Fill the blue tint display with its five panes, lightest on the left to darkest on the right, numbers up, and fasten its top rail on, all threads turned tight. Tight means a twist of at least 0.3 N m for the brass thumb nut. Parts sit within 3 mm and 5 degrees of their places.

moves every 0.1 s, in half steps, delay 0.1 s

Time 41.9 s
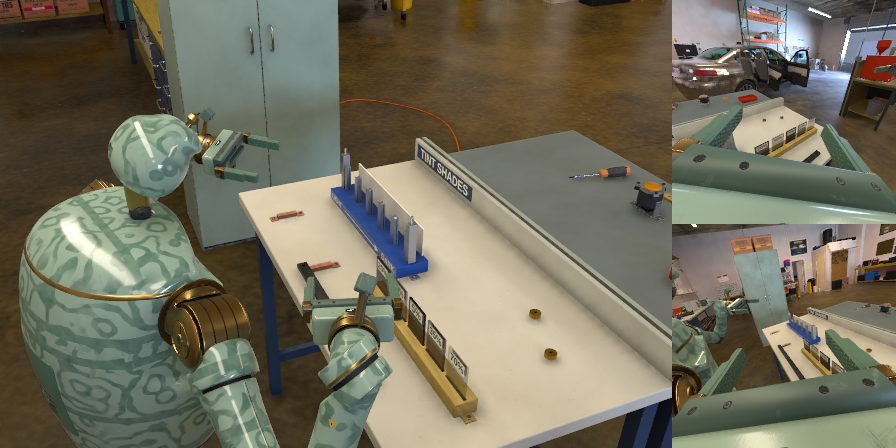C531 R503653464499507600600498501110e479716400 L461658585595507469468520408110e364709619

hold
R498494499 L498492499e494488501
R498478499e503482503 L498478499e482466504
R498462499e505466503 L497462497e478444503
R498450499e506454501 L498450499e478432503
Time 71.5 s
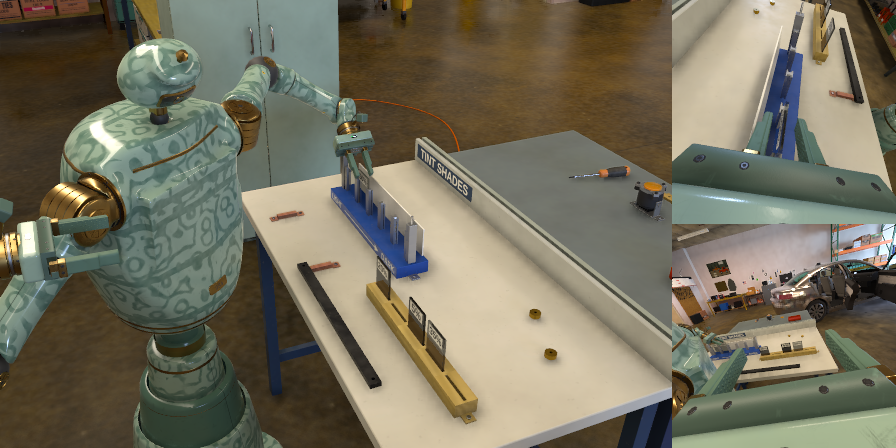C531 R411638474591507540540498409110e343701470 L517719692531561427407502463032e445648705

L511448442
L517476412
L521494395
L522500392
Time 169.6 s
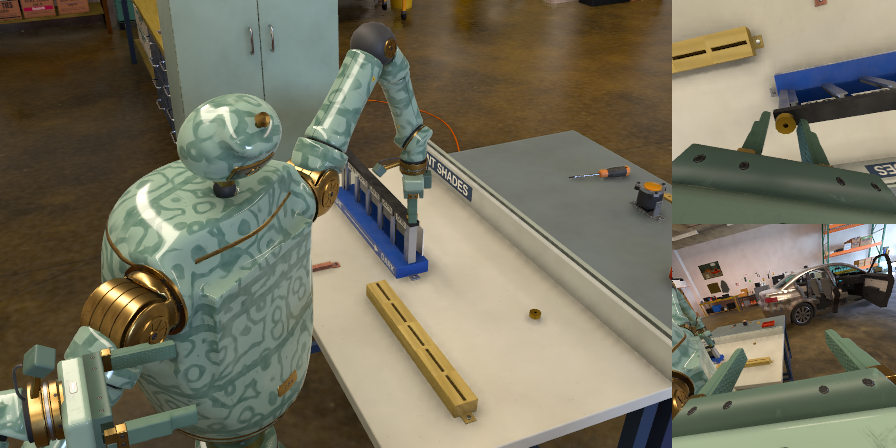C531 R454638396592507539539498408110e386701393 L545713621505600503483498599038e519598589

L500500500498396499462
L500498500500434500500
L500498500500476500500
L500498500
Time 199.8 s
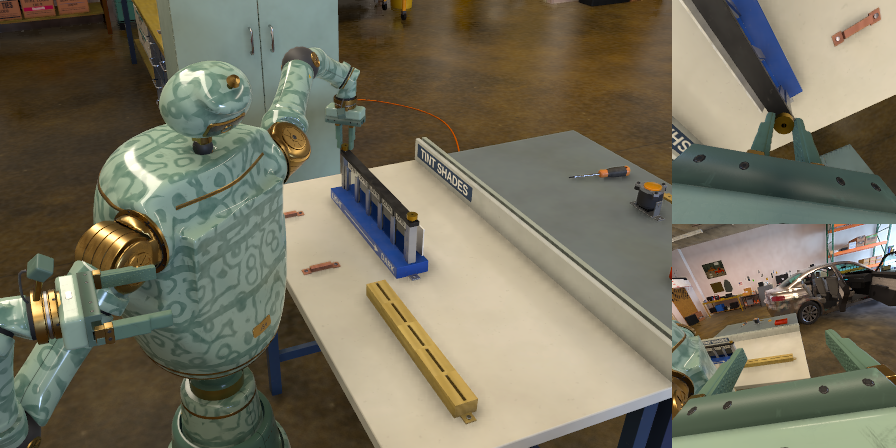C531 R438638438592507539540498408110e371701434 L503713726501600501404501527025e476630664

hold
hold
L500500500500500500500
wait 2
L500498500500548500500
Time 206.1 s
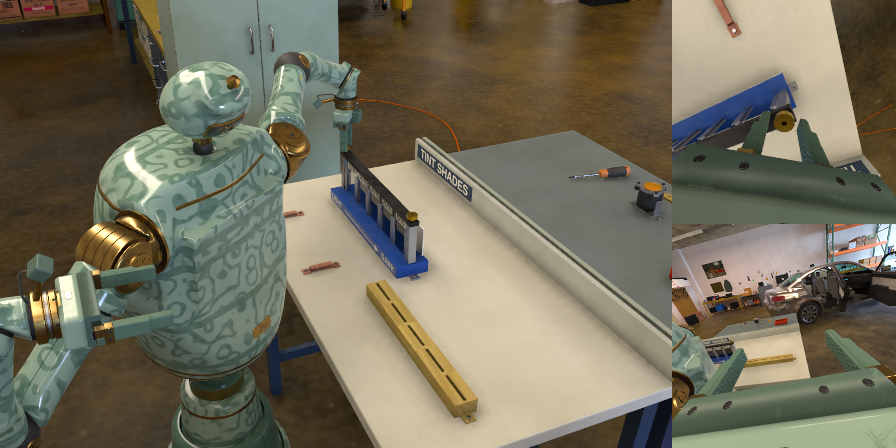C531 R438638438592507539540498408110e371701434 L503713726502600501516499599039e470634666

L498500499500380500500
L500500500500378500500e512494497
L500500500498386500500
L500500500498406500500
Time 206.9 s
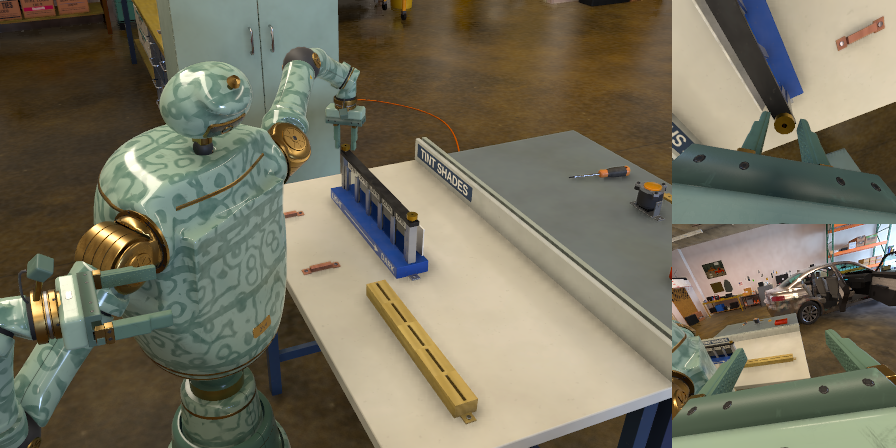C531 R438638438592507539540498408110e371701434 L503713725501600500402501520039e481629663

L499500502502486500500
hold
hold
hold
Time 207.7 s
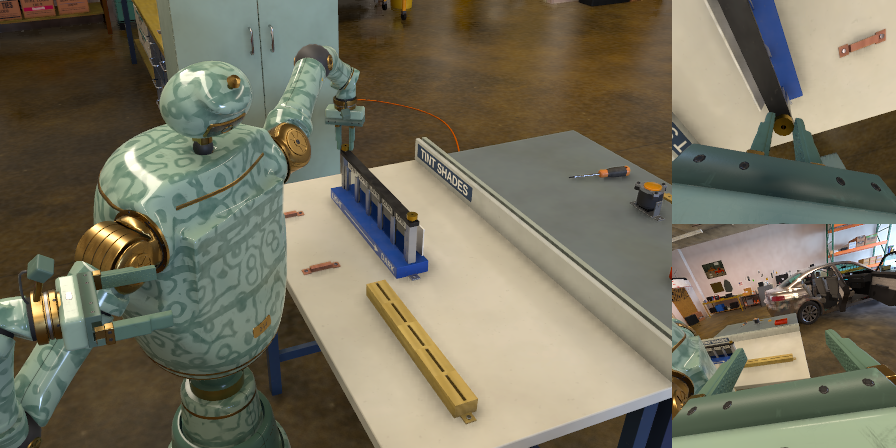C531 R438638438592507540540498408110e371701434 L503714725501600501409501541026e482629663

L500498502500624500500
L502498501500624498500
L502498501500624498500
L504498501500624498500
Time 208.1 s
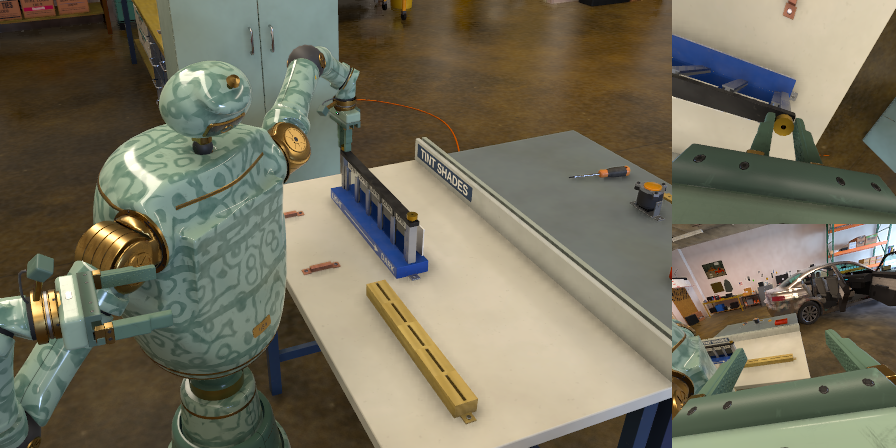C531 R438638438592507540540498408110e371701434 L503714726501600501474499597026e478630664

L504498499500622498500
L506496499500622498500e474508504
L506496499500622498500
L505496497500622498500
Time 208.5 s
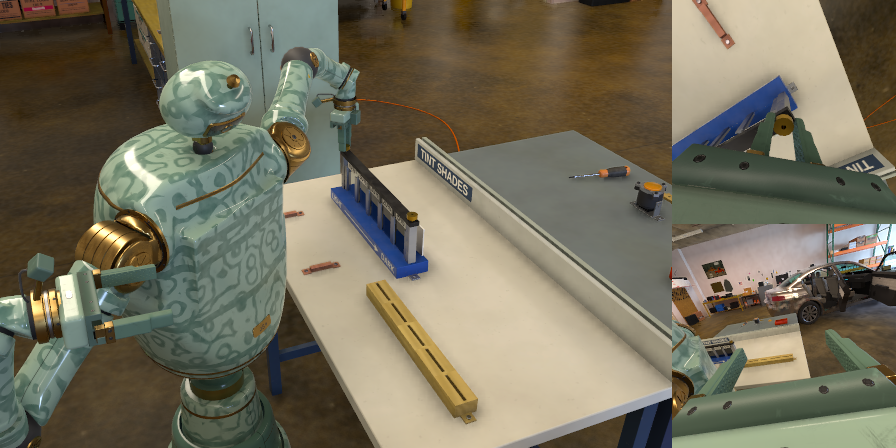C531 R438638438592507540540497408110e371701434 L502714726501600502559498581026e474631665

L505496497500622498500
L505496495500622498500
L505496495500622498500
L505496495500624500500e481512505
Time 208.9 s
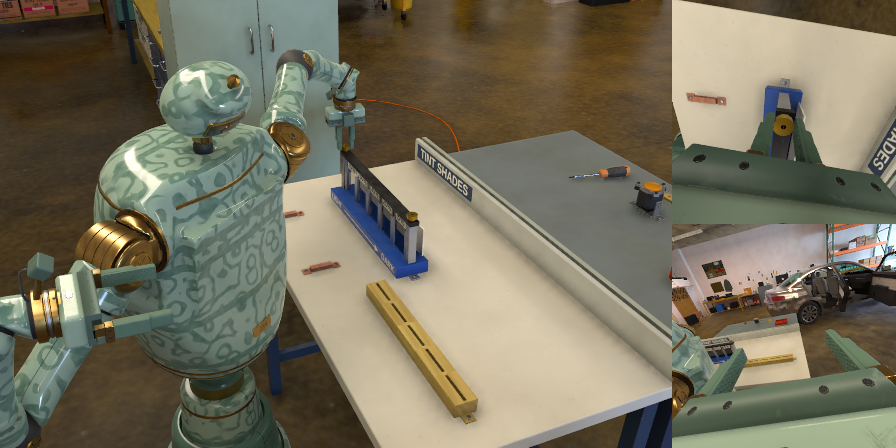C531 R438638438592507539540497408110e371701434 L503714726502600502600498505026e471633665

L503494493498622500500
L503494493498622500500
L501494494500624500500
L501494496500622498500
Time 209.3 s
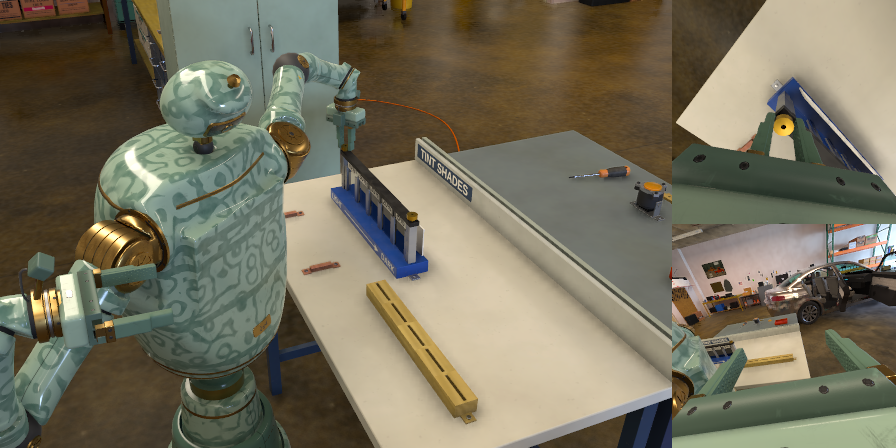C531 R438638438592507539540497408110e371701434 L503714726502600501575500434026e469635666

L499494496500624500500
L499494496500622500500
L500494498500622500500
L500494498500620502500
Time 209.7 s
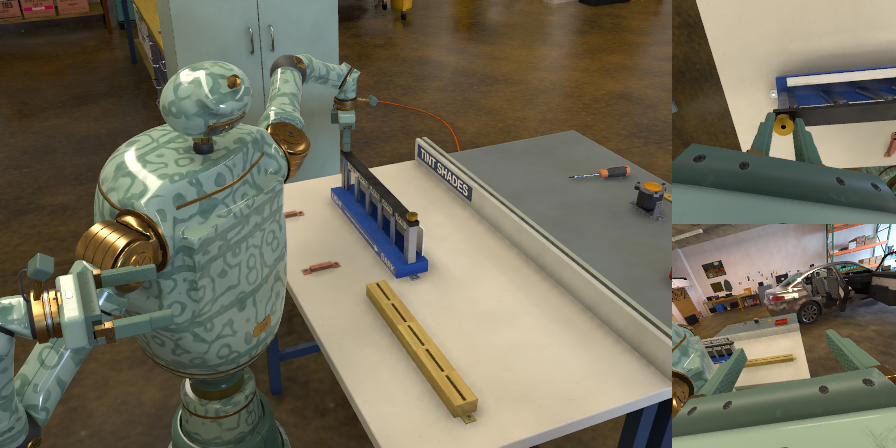C531 R438638438592507539540498408110e370701434 L503714726502600501484501401026e467636666

L498494500500620502500e492510502
L499494502500622500500
L499494502500620500500
L501494504502620500500
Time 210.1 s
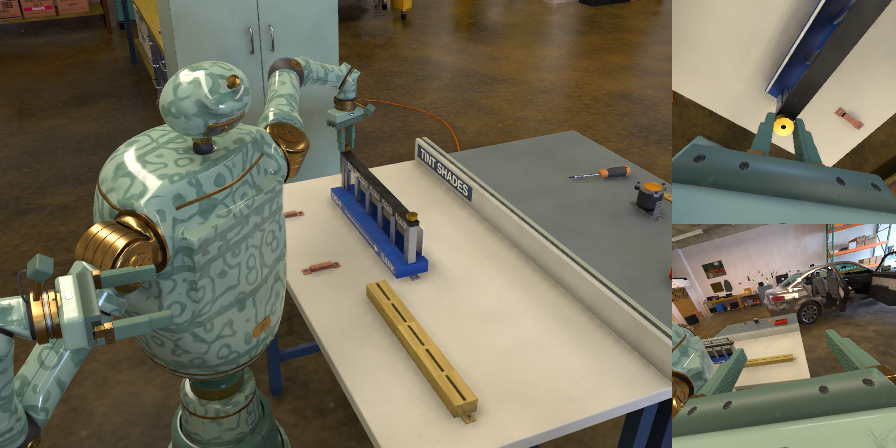C531 R438638438592507539540498408110e371701434 L503714725502600500419501441026e466638667

L501494504502610500513
L501494506502572500500
L503494505502528500500
hold
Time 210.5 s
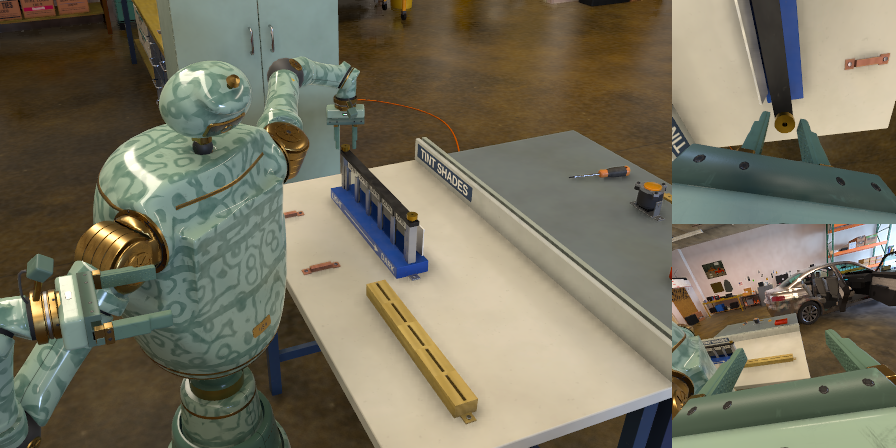C531 R438638438592507539540498408110e371701434 L503714726502600500400502501039e465638667

hold
hold
L498498500500450500500
L500500500500402500500e500500500
L500500498500382500500
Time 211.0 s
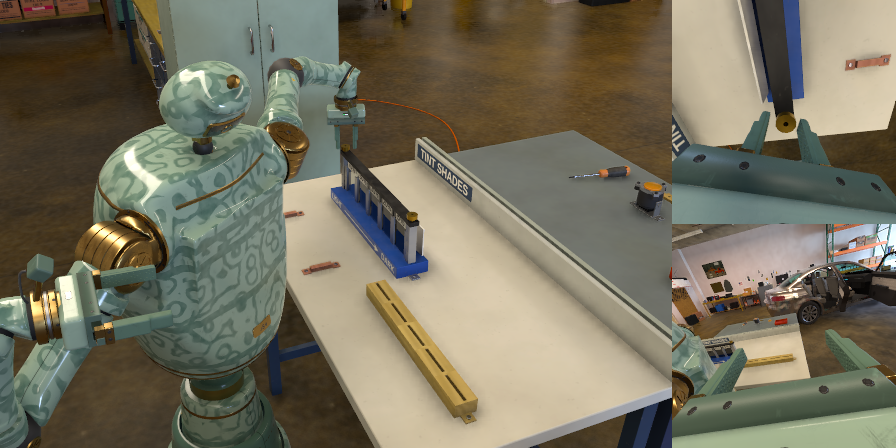C531 R438638438592507539540498408110e371701434 L503714726502600501403502477039e466638667

L500500498500380498500
L498500500500378498500
L500500500500380500500
L500500500500378500500
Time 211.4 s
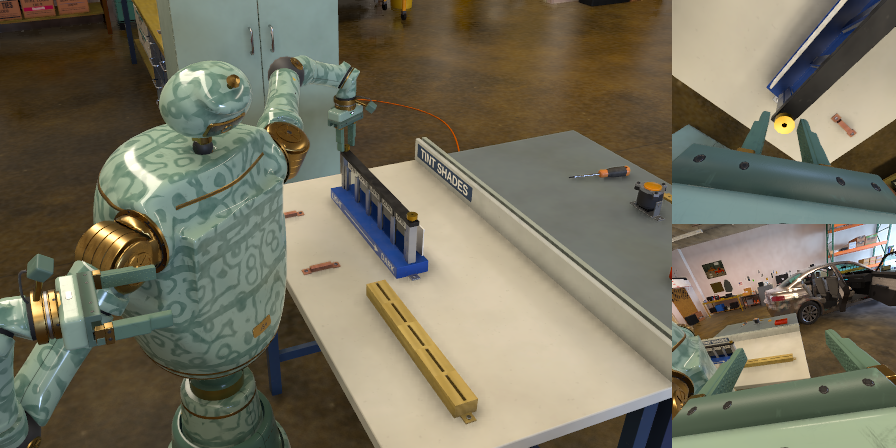C531 R438638438592507539540498408110e371701434 L503714726502600501456502410039e467637666

L500500500500380498500
L500500500500378498500e502498500
L500498498500378500500
L500498500500380500500
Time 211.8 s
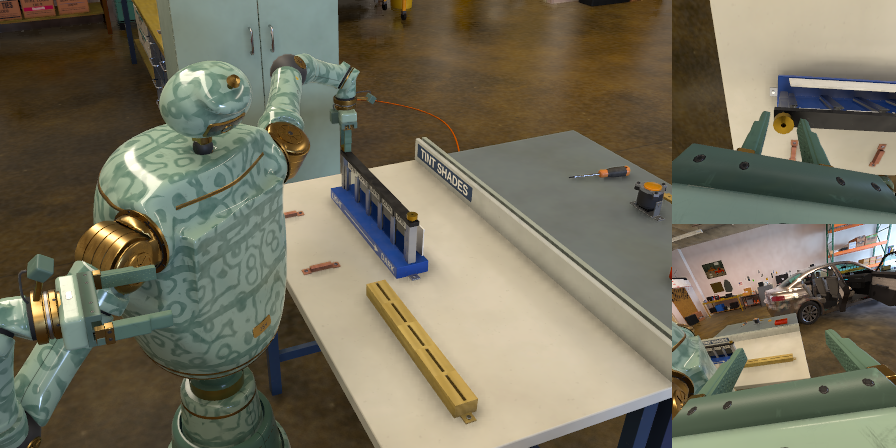C531 R438638438592507539540498408110e371701434 L503714726502600501532500405039e467636666

L500500500500380500500
L500502500500380498500
L500500500500382498500
L498498500500380500500e508494498
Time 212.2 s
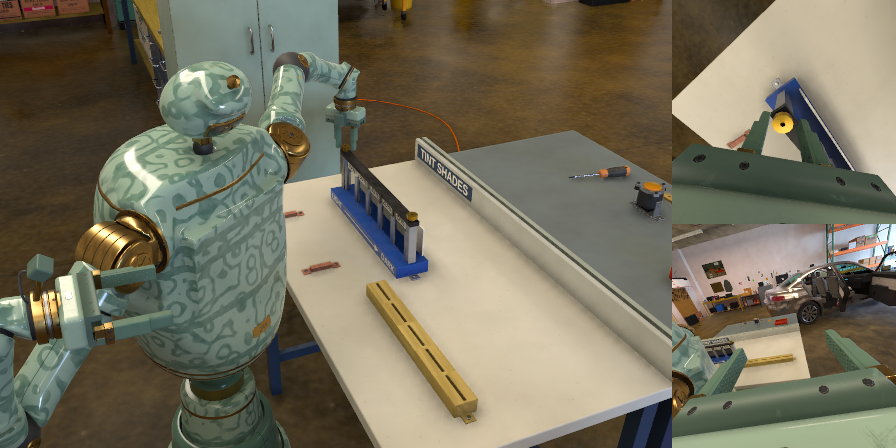C531 R438638438592507539540498408110e371701434 L503714726503600501597498475039e470633665

L498500499498380500500
L498500499498380500500
L500500500500380500500
L500500500500380500500
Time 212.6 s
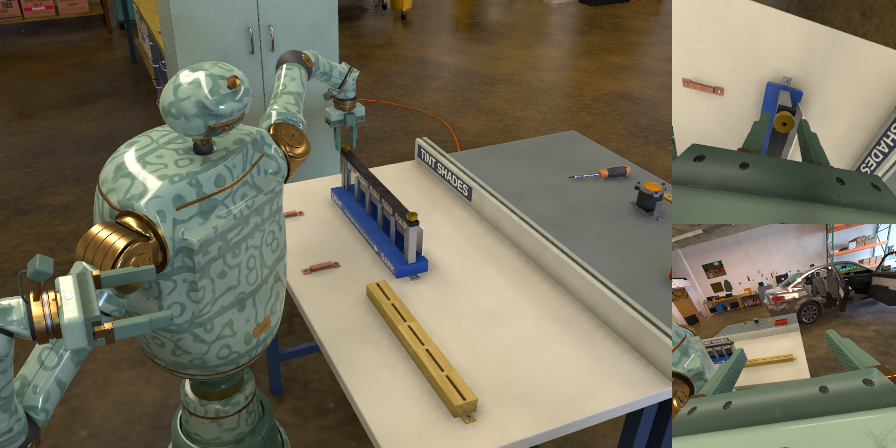C531 R438638438592507539540498408110e371701434 L503714726502600501581498559039e473632665

L500500498500380500500
L500500500500380500500e514494497
L498500500498380500500
L498500500498380500500
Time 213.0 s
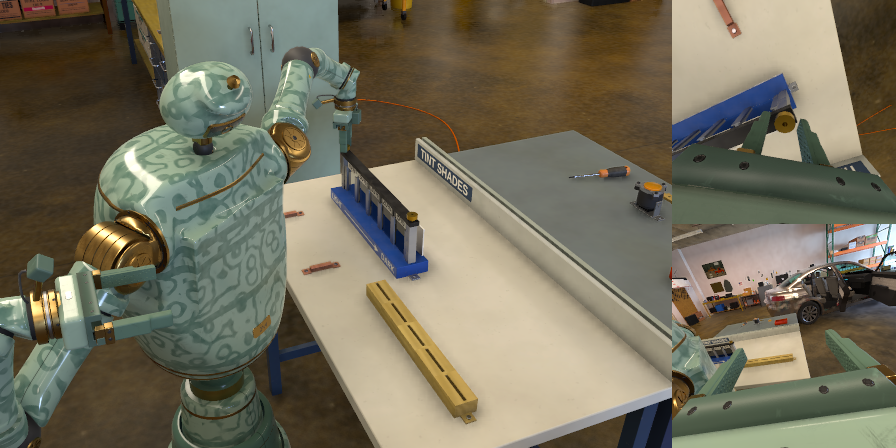C531 R438638438592507539540498408110e371701434 L503714726502600501505499600039e476631664

L500500498500380500500
L500500498500380500500
L498500499500380500500
L498500500500382500500e518498498
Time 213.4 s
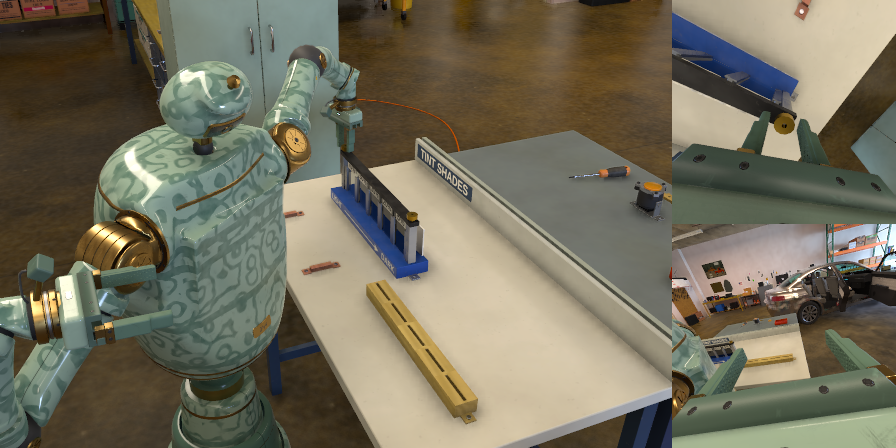C531 R438638438592507539540498408110e371701434 L503714726502600501433500574039e480629663

L498500500500388500461e525498494
L498500500500428500500
hold
hold
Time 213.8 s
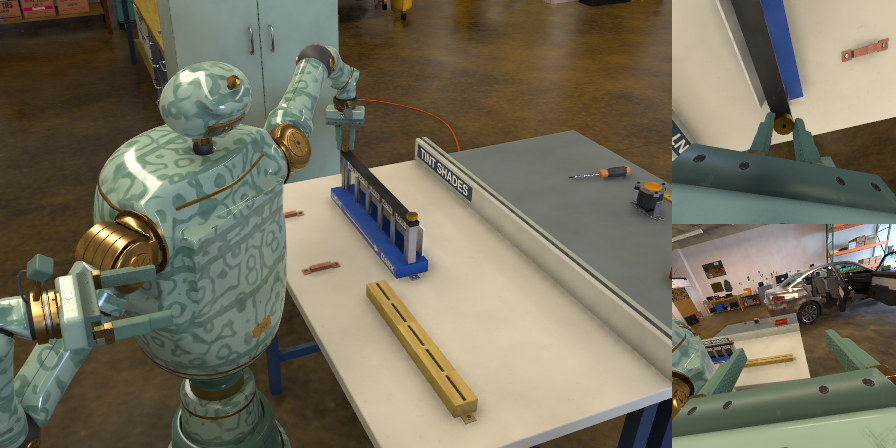C531 R439638438592507539540498408110e371701434 L504714726502600501400502508026e485629662

hold
hold
hold
L498500500500550500500
L498500500500600500500
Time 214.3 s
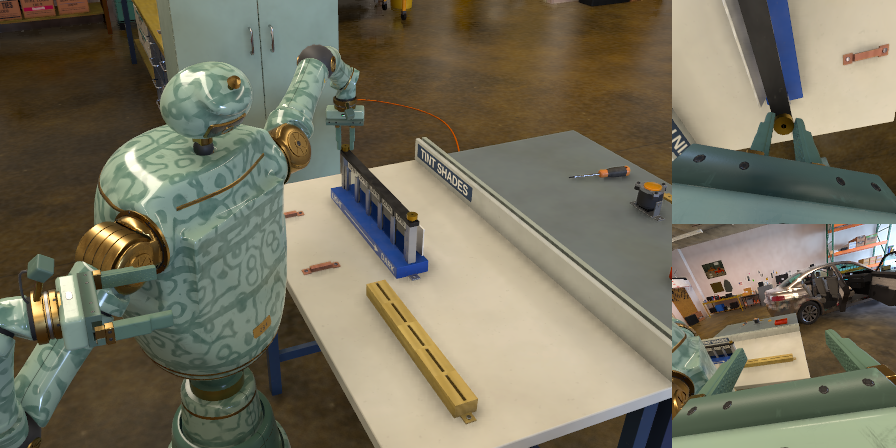C531 R438638438592507539540498408110e371701434 L503714726502600501402502521026e485629662

L498500500500622500500
L500500500500622500500
L500500500500620500500
L502498500500622500500
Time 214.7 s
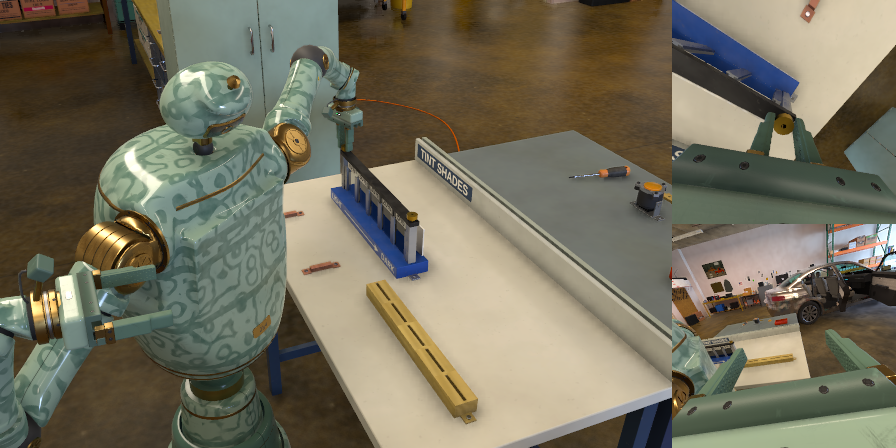C531 R438638438592507540540498408110e371701434 L503714726502600501454500589026e480629663

L502498500500620500500
L502498500501620498500
L502498500501620498500e473506506
L503498497500622500500
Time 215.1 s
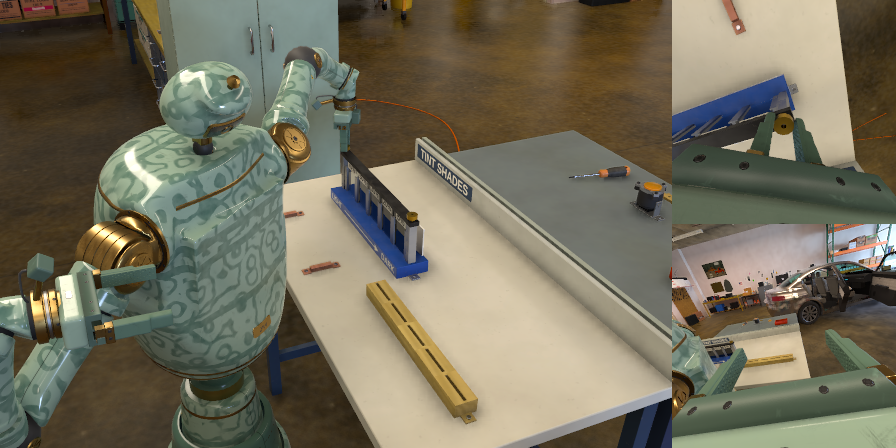C531 R438638438592507540540497408110e371701434 L503714726502600501541498591026e475631664

L503498497500620500500
L503498497500618498500
L503496497500618498500
L503496497500620498500e479512505
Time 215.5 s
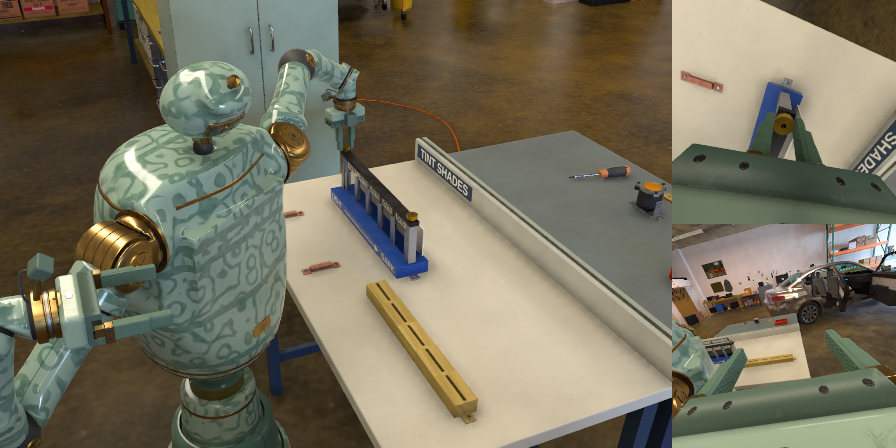C531 R438638438592507540540498408110e371701434 L503714726502600501596498527026e472632665

L503496495500622500500
L503496495500620500500
L503496495500620500500
L501496496500622500500
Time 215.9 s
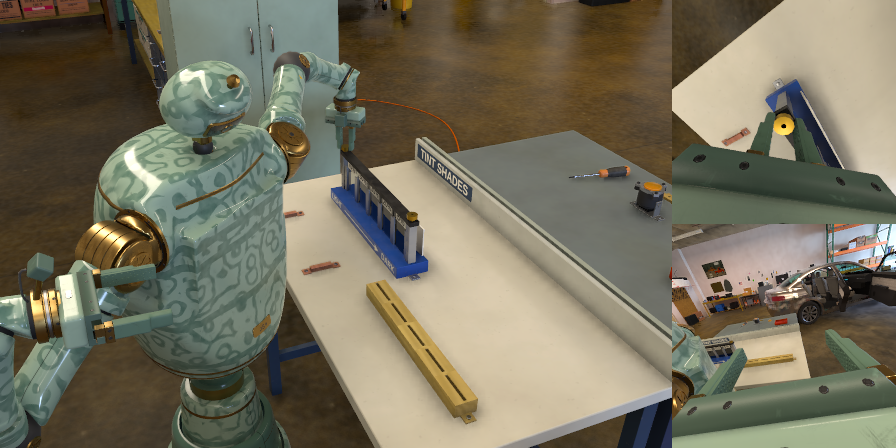C531 R438638438592507539540497408110e371701434 L503714726502600501581499442026e469634666

L501496498500620500500
L501496498500620500500
L501494498500620500500
L500494498500618500500
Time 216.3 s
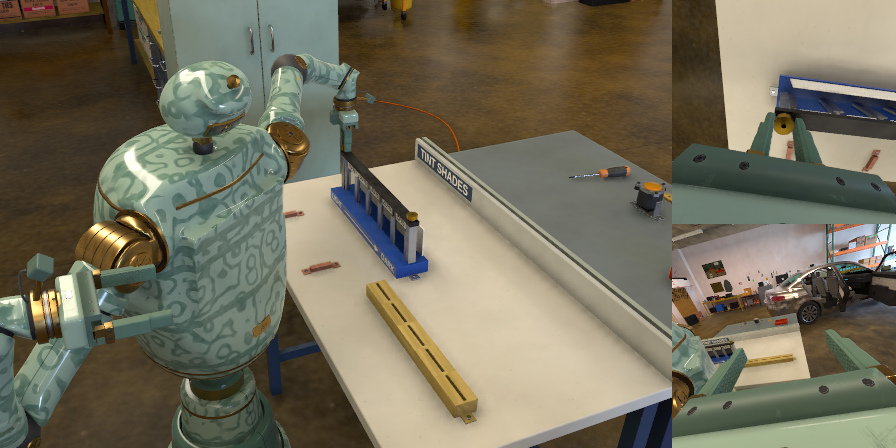C531 R438638438592507539540498408110e371701434 L503714726502600501506501400026e468636666

L500494500500620502500e492510502
L500494500500622502500
L500494500502620500500
L500494502500620500500
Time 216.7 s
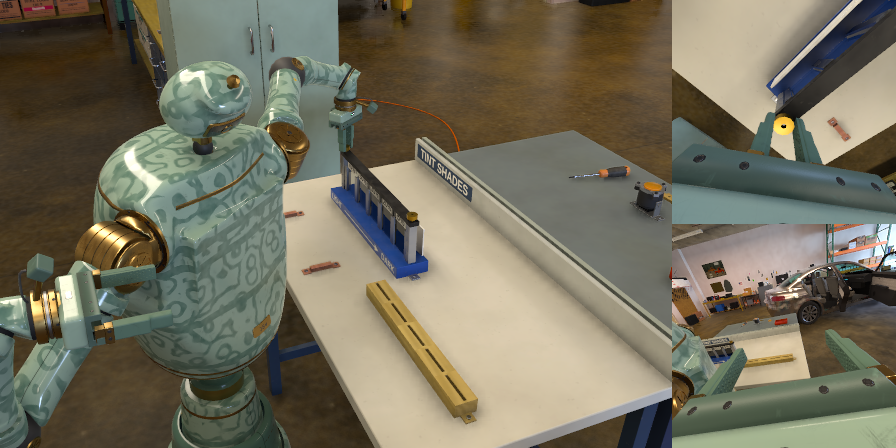C531 R438638438592507539540498408110e371701434 L503715725501600500435501424026e467638667

L502494501500620500500
L502494501502612500512
L503494503502572500500
L500496502500528500500
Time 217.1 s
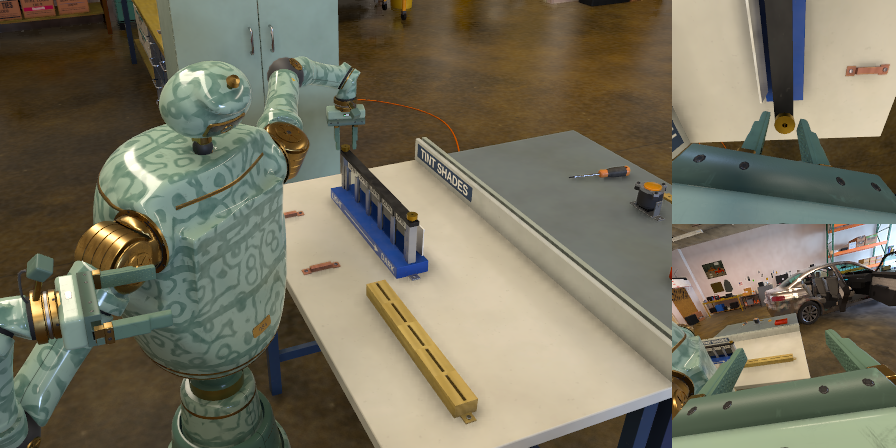C531 R438638438592507539540498408110e371701434 L503714726502600501400502496038e466638667

L500500500
hold
hold
hold
L500500500500450500500
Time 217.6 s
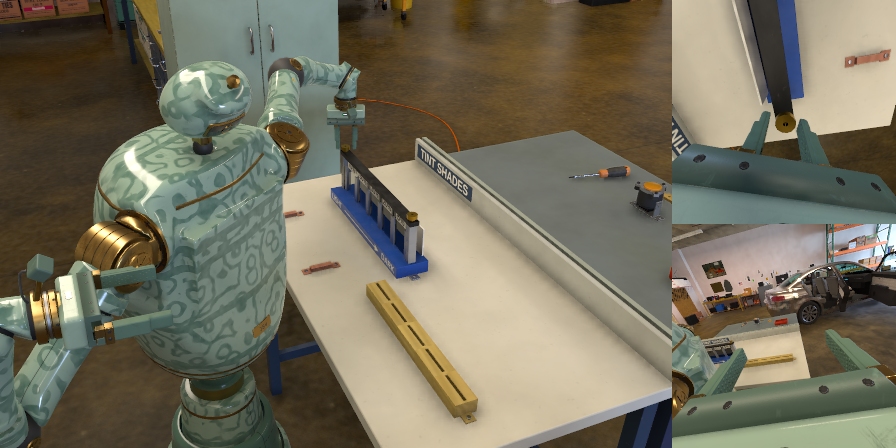C531 R438638438592507539540498408110e371701434 L503714726502600501400502502038e466638667

L500500500500400500500e500500500
L500500500500382500500
L500498500500382498500
L500498500500380498500
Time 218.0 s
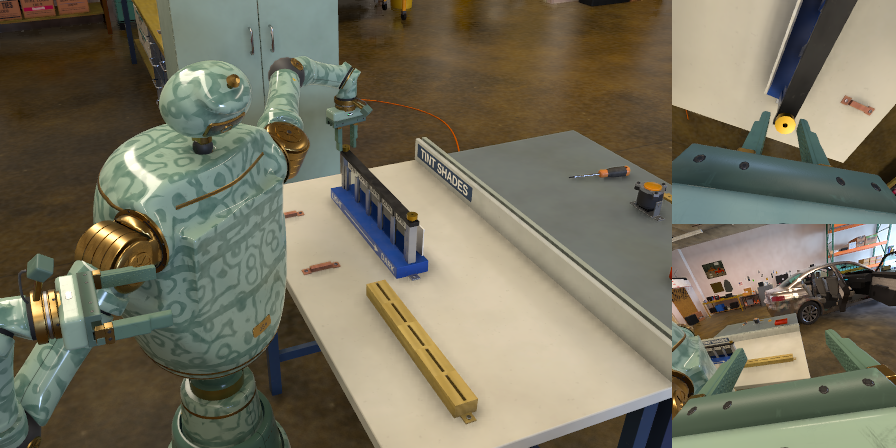C531 R438638438592507539540498408110e371701434 L503714726502600501429502430038e466638667

L498500499500378498500
L500500498500378500500
L500500500500380500500
L500500500500380500500e504498499
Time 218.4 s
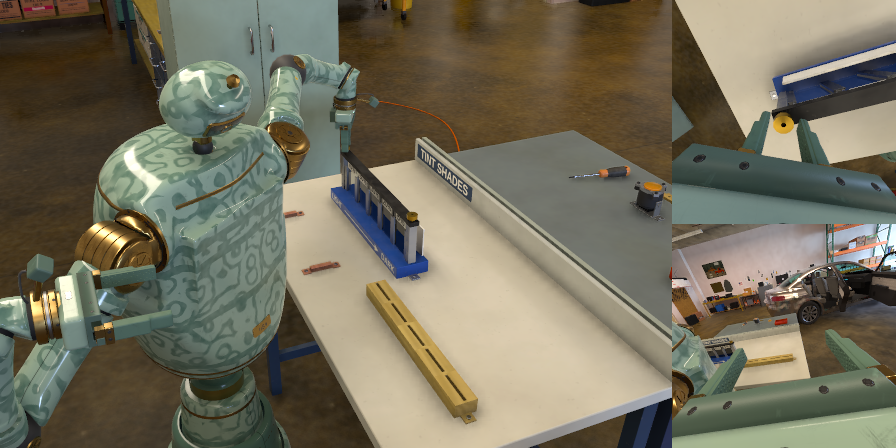C531 R438638438592507539540498408110e370701434 L503714726502600501509501400038e468636666

L500500500500378498500
L500500500500380498500
L498500500500378500500
L500500500498378500500
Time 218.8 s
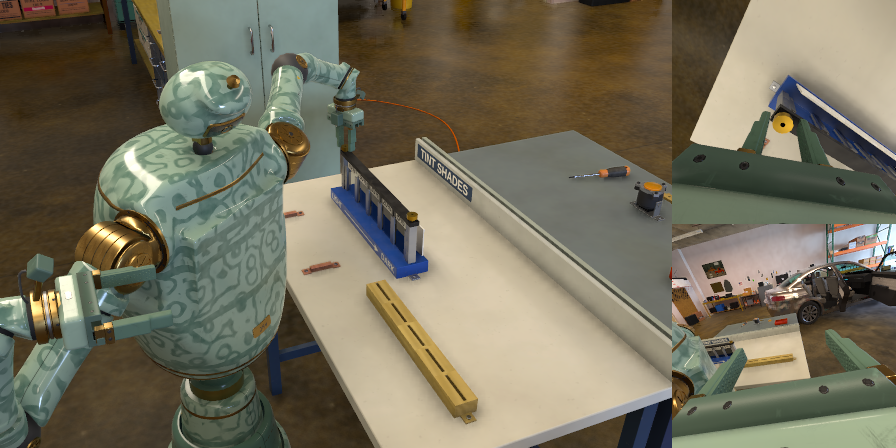C531 R438638438592507539540498408110e371701434 L503714726502600501583499445038e469634666

L500500500500380500500
L498500500500382500500
L498500499500380500500
L500500498500378500500e508494498
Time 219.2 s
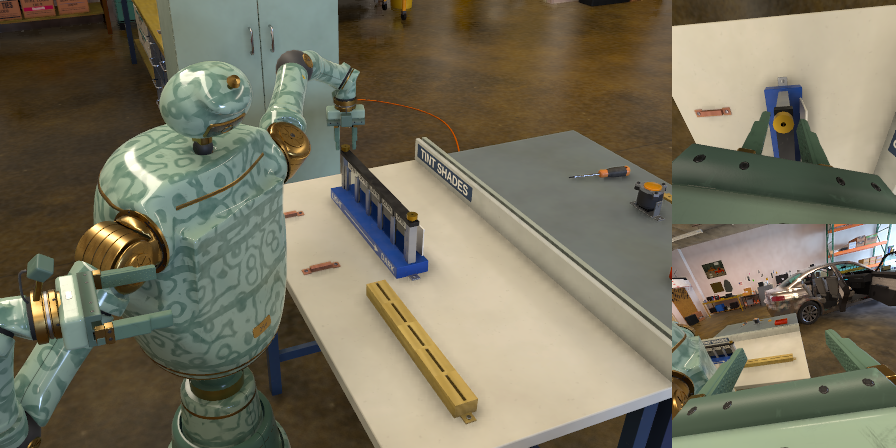C531 R438638438592507539540498408110e371701434 L503714726502600501596498529038e472632665

L500500498500380500500
L500500500500382498500
L498500500500380500500
L498500500498378500500
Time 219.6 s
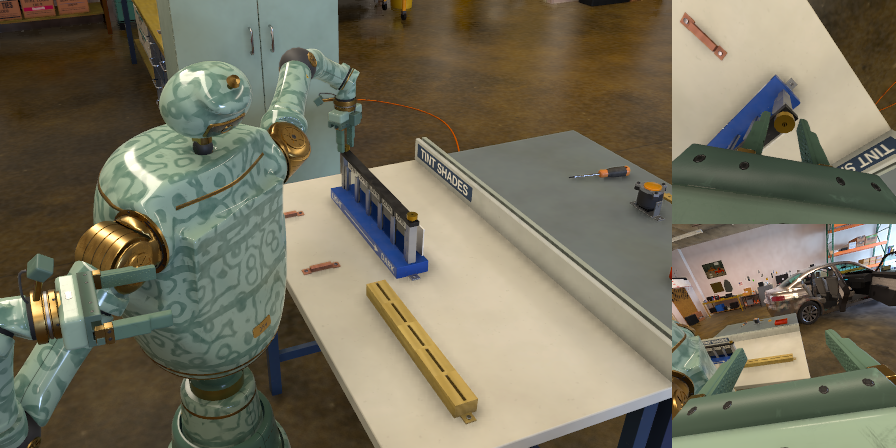C531 R438638438592507539540498408110e371701434 L503714726502600502538498592038e475631664

L500500500498378500500
L500500498500380500500
L498500499500380500500
L498500499500380500500e518496496
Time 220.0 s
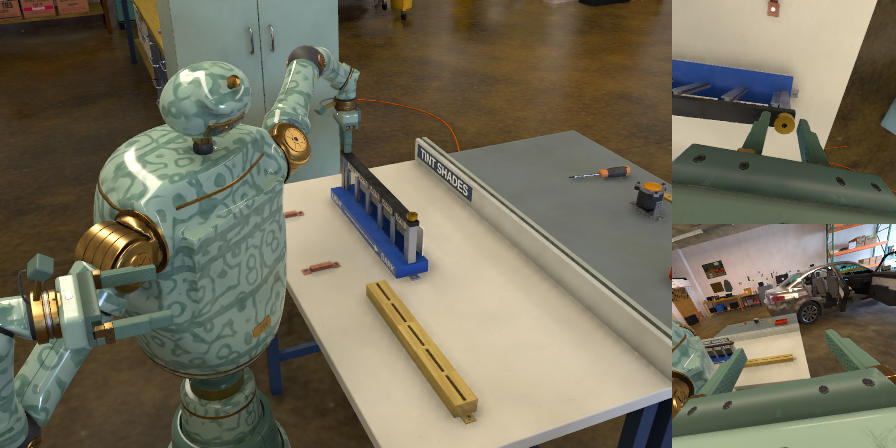C531 R438638438592507539540498408110e371701434 L503714726502600501451500587038e480629663

L498500500500380500500
L498500500500378500500
L500500500500388500462
L500500498498430500500
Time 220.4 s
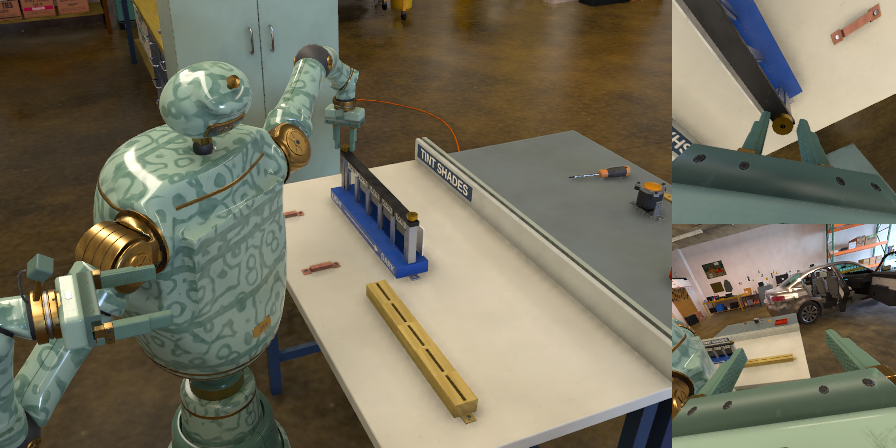C531 R438638438592507539540498408110e371701434 L503714726502600501404501529038e484629662

L500500500500472500500
hold
hold
L496498501500502500500
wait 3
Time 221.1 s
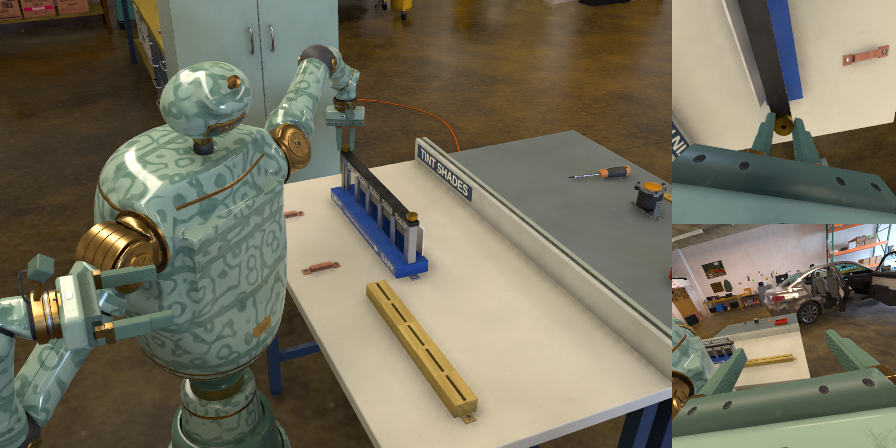C531 R438638438592507539540498408110e371701434 L504714725502600501400502508025e486629662

L498498500500528500500
L498498500500556500500
L499498502500568500500
L499498502500568500500
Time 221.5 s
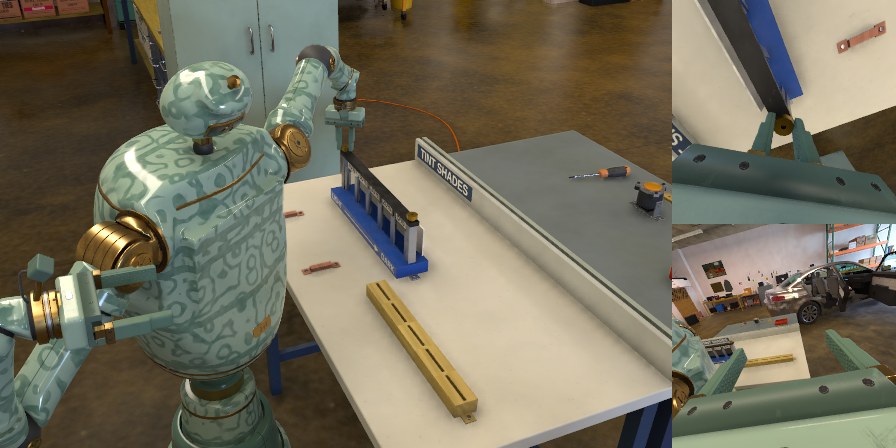C531 R438638438592507540540498408110e371701434 L503714725502600501406501533025e485629662

L499498502500570500500
L500498502500576500500
L500498502500580500500
L502498501500580498500
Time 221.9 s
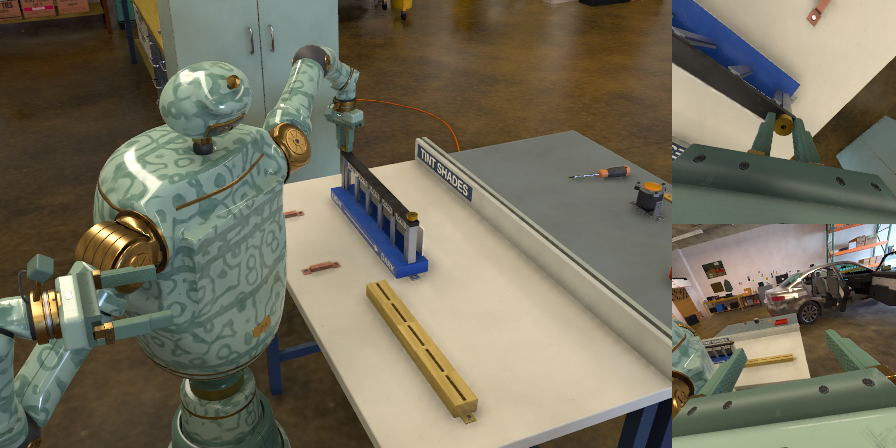C531 R438638438592507540540498408110e371701434 L503714726501600501441500581025e482629663

L502498500500578498500
L502498500500578498500e478502503
L504498499500578498500
L504496499500578498500
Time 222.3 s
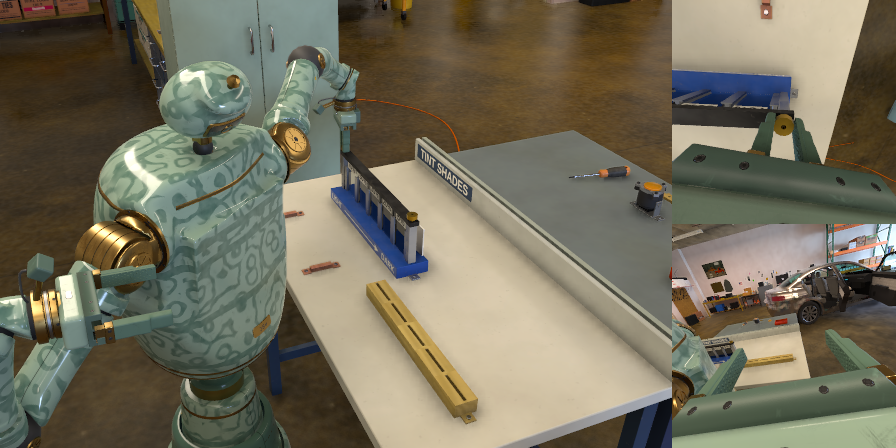C531 R438638438592507540540498408110e371701434 L503714726501600501494499600025e478630664

L504496499500578498500
L504496499500578498500
L503496497500578498500
L505496497500578498500
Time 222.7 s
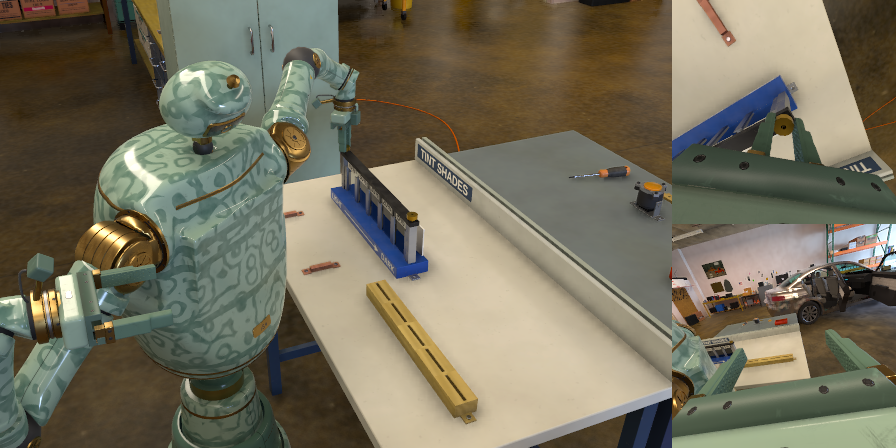C531 R438638438592507540540498408110e371701434 L503714726501600501549498587025e476631664

L505496497500578498500e482506502
L505496495500578498500
L505496495500578498500
L505496495500580498500
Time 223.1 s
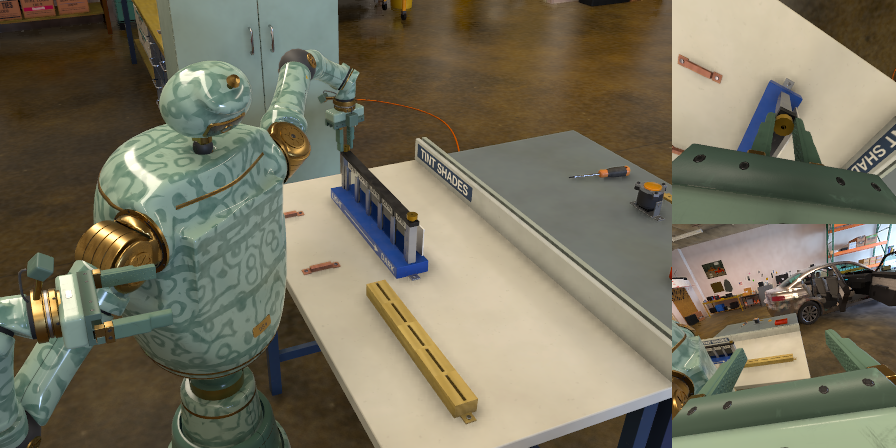C531 R438638438592507539540497408110e371701434 L503715726502600501588498548025e473632665

L503496495500580498500
L500498498500488500500
hold
hold
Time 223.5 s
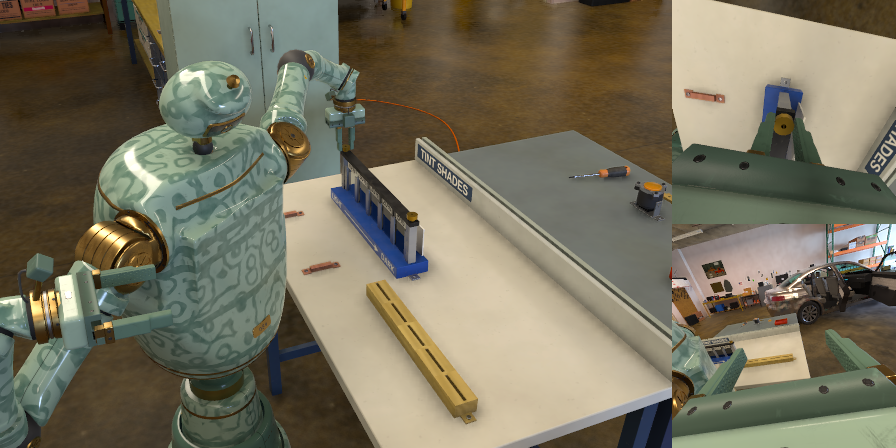C531 R438638438592507539540498408110e370701434 L503715726502600502592498539025e473633665

hold
hold
L500498498500518500500
L500498498500534500500
L500498500500530500500
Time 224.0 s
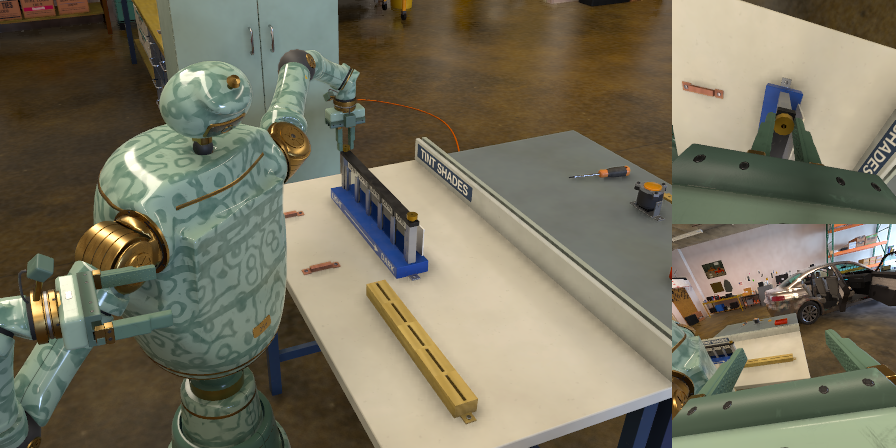C531 R438638438592507539540498408110e371701434 L503715726502600502593498536025e473632665

L500498500500516500500
hold
hold
hold
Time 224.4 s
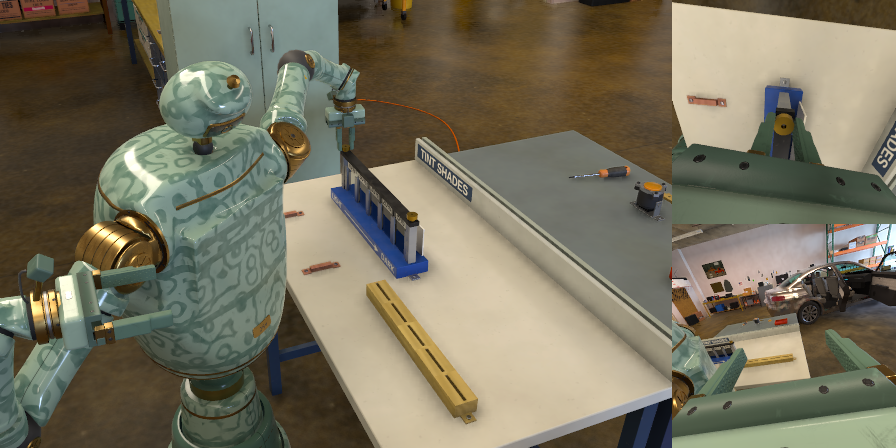C531 R438638438592507539540498408110e371701434 L503715726502600502597498524025e472633665

hold
hold
L498496499
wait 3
L500496498500502500521
hold
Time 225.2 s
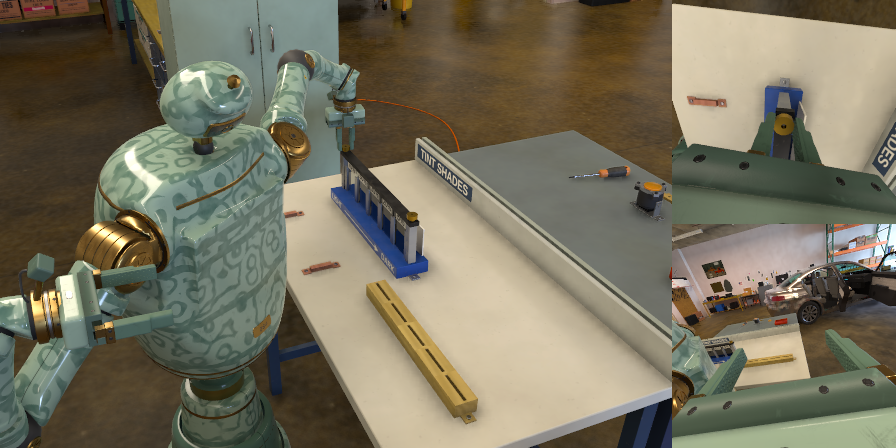C531 R438638438592507539540498408110e371701434 L503714726502600502597498524030e472632665

hold
L500500500
hold
hold
hold
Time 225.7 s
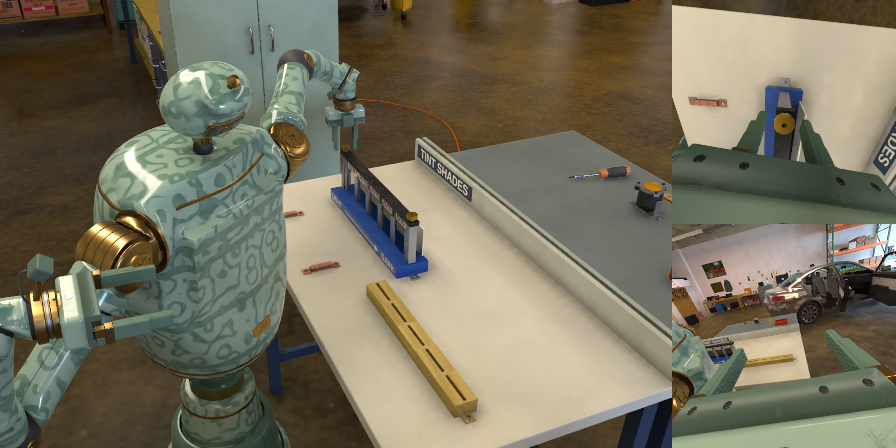C531 R438638438592507539540498408110e371701434 L503714726502600502597498523046e472632665

L500490500
L500480500
L498462500
L493444497
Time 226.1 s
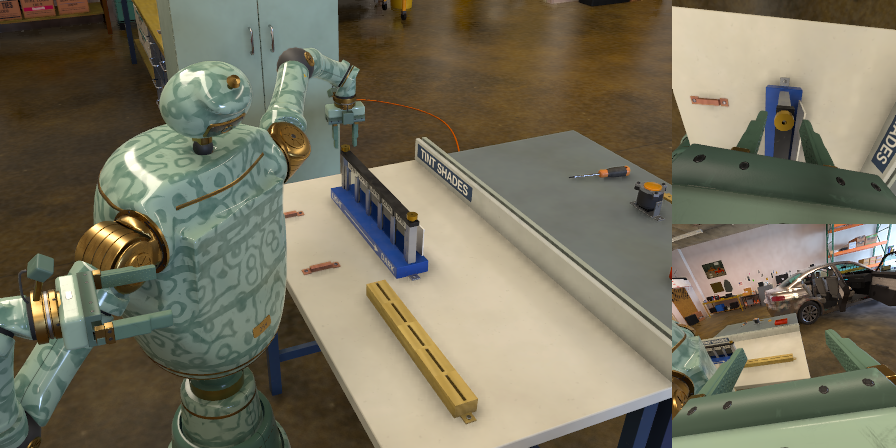C531 R438638438592507539540498408110e371701434 L503710726502600502597498523046e472630664

L480430492
L468424487
L464432486
L468446487
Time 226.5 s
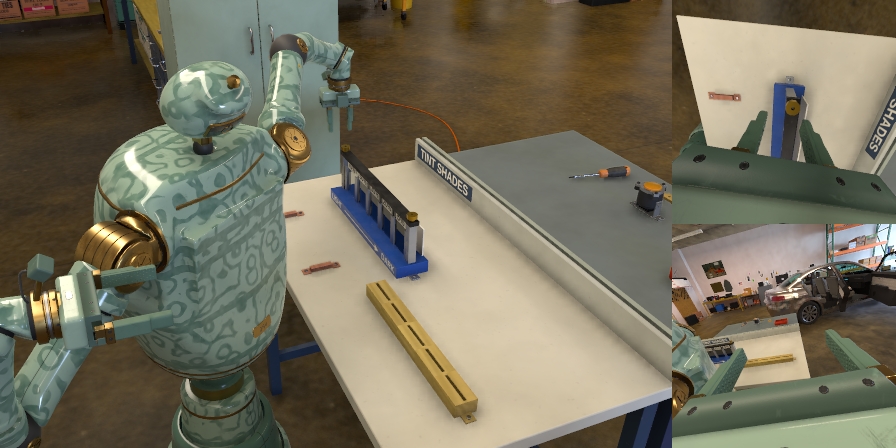C531 R438638438592507539540498408110e371701434 L497695724502600502597498523046e467619660

L477464491
L487478495
L493490497
hold
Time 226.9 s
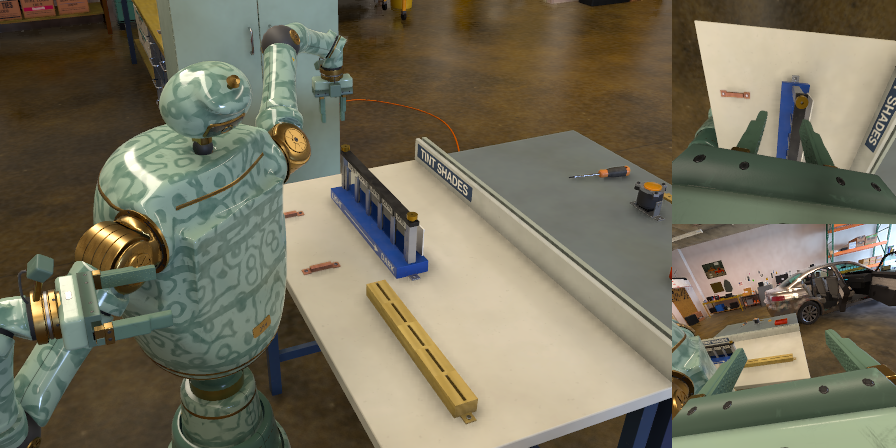C531 R438638438592507539540498408110e371701434 L494689722502600502597498523046e464616658

L498498500
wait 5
L500502502
hold
hold
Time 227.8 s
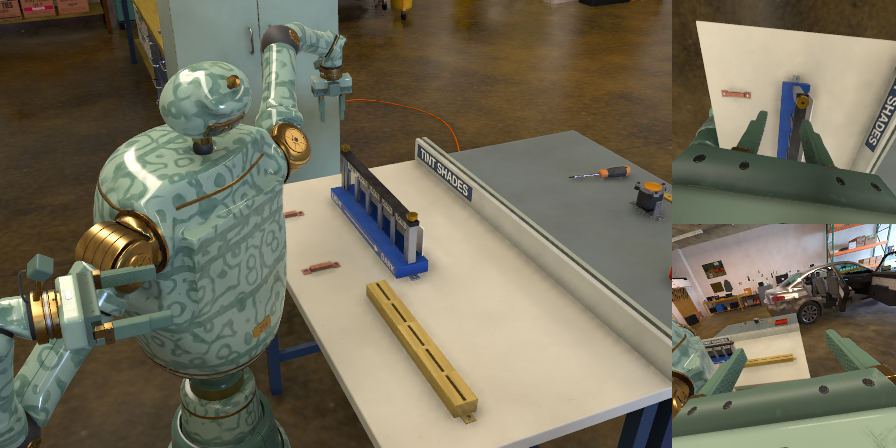C531 R438638438592507539540498408110e371701434 L493689723502600502597498523046e464616658

hold
hold
hold
hold
